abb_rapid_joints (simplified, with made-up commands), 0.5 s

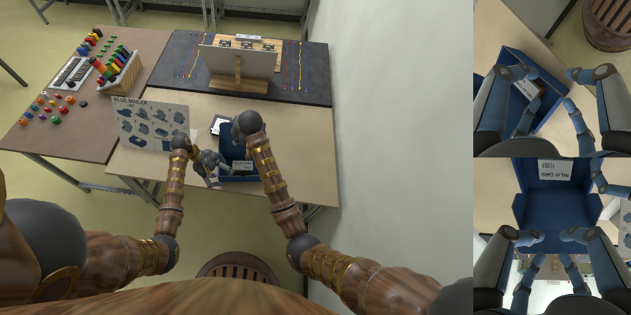R joints -29 13 -3 100 -11 -85 -25, 685 63 318, 50 8 -86, 48 80 36, 48, tips 0 -33 178, 33 0 179, 0 34 179, -34 0 179. L joints -19 2 28 88 31 -94 -13, 550 159 130, 1 -53 -85, -100 7 -5, 75, tips 0 47 179, 47 0 179, 0 -48 179, -47 0 179. Torso joints 663. Base. Camera 102 12 1111, 49 8 -87, 16 -99 0
T_ROB_R: MoveAbsJ [-29.1,13.3,-2.8,100.4,-10.8,-85.0,-24.8], v10, fine, tool0;
T_ROB_R: g_MoveTo 47.5;
T_ROB_R: Set_thumb [0.0,-33.5,178.3];
T_ROB_R: Set_index [33.4,-0.4,178.8];
T_ROB_R: Set_middle [-0.3,33.7,178.8];
T_ROB_R: Set_ring [-33.6,0.2,178.9];
T_ROB_L: MoveAbsJ [-18.7,2.3,28.1,87.6,30.7,-94.1,-13.2], v10, fine, tool0;
T_ROB_L: g_MoveTo 74.8;
T_ROB_L: Set_thumb [0.0,46.8,179.0];
T_ROB_L: Set_index [47.4,-0.2,179.0];
T_ROB_L: Set_middle [0.2,-47.6,179.3];
T_ROB_L: Set_ring [-46.9,-0.2,178.6];
Set_torso [663.2];
Set_base [0.0,0.0,0.0];

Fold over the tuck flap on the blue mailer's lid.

T_ROB_R: MoveAbsJ [-28.7,18.4,-3.1,93.3,-11.1,-79.9,-24.3], v150, fine, tool0;
T_ROB_R: Set_thumb [0.0,-34.0,178.4];
T_ROB_R: Set_index [33.3,-0.5,178.8];
T_ROB_R: Set_middle [0.5,34.2,178.9];
T_ROB_R: Set_ring [-34.0,1.0,178.9];
T_ROB_L: MoveAbsJ [-18.8,2.1,28.1,87.8,30.7,-94.0,-13.1], v10, fine, tool0;
T_ROB_L: g_MoveTo 75.0;
T_ROB_L: Set_thumb [0.0,47.0,179.1];
T_ROB_L: Set_index [46.8,-0.2,178.3];
T_ROB_L: Set_middle [0.3,-47.3,179.5];
T_ROB_L: Set_ring [-47.2,-0.2,178.7];
Set_base [0.0,0.2,0.0];
